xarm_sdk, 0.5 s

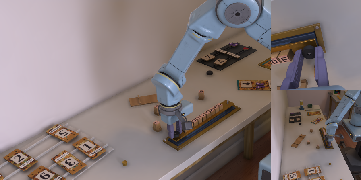R 446 287 42, 0 0 -100, 2 100 0, 23. Camera -297 951 788, 70 -51 -50, -63 -77 -11
arm.set_servo_cartesian([445.7, 287.4, 42.3, -179.9, 0.2, 178.8])
arm.set_gripper_position(269)

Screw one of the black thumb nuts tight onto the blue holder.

arm.set_servo_cartesian([457.8, 279.5, 42.2, -179.9, 0.2, 112.2])
arm.set_gripper_position(0)
